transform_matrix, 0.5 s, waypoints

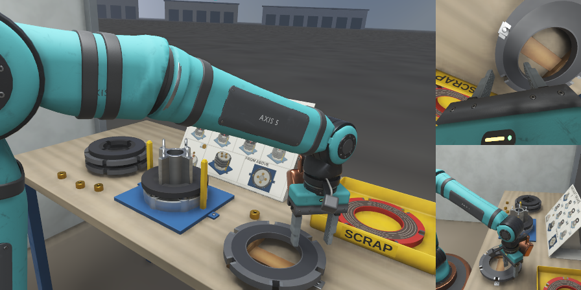R 480 -422 56, 0 0 -100, -34 94 0, 64. Camera -147 -336 482, 92 18 -35, 21 -98 4
matrix: -0.939 -0.344 -0.002 0.480 -0.344 0.939 -0.004 -0.422 0.003 -0.003 -1.000 0.056; gripper: 0.064

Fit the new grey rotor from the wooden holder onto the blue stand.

matrix: -0.936 -0.352 -0.003 0.480 -0.352 0.936 -0.002 -0.422 0.004 -0.001 -1.000 0.035
